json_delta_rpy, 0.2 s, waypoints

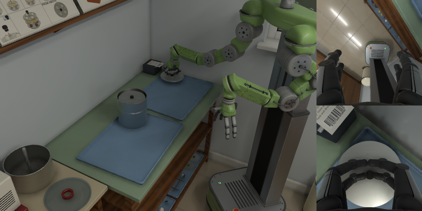R 334 -757 58, -3 -41 -91, -100 8 -1, 0, tips 18 -10 128, 18 5 126, -18 17 131, -18 -14 131. L 355 157 228, 0 0 -100, 0 -100 0, 126, tips 18 74 147, 18 -74 147, -18 -74 147, -18 74 147. Base. Camera 1007 1234 1177, -23 -80 -56, -96 27 1

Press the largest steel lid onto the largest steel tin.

{"right": {"position": {"x": 22.2, "y": 22.4, "z": 30.6}, "rotation": {"roll": 0.1, "pitch": 0.3, "yaw": 2.9}, "thumb": {"thumb_x": 0.0, "thumb_y": 0.2, "thumb_z": -0.1}, "index": {"index_x": 0.0, "index_y": -0.5, "index_z": -0.2}, "middle": {"middle_x": 0.0, "middle_y": -10.0, "middle_z": -5.5}, "ring": {"ring_x": 0.0, "ring_y": 10.0, "ring_z": -5.5}}, "left": {"position": {"x": -0.2, "y": 0.7, "z": -0.1}, "rotation": {"roll": -0.1, "pitch": 0.0, "yaw": 0.0}}, "base": {"forward": -0.1, "left": 0.2, "turn_left": 0.0}}
